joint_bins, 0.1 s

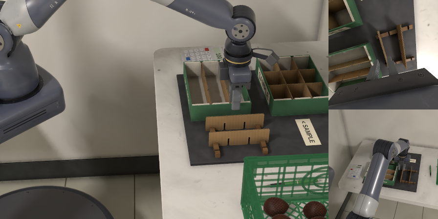R joints 50 60 55 0 65 -11, 440 -453 836, 0 1 -100, -63 -78 -1, 24. Torso joints 469. Camera -468 -1176 1659, 54 59 -59, 72 -69 -2

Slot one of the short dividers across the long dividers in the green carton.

128 129 127 128 128 129 56 128
